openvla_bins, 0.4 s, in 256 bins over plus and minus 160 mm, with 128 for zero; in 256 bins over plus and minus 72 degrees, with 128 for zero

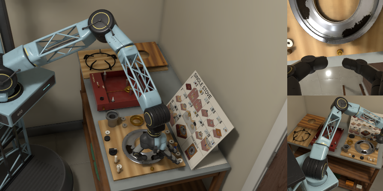R 30 285 1455, -8 74 67, 99 -2 15, 28, tips 0 -27 158, 30 119 162, 0 24 160, -30 118 163. Base. Camera 1247, 8 -75 -65

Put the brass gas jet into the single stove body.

135 139 132 126 136 135 47 128 128 128 128 128 128 128 128 128 128 131 126 128 128 128
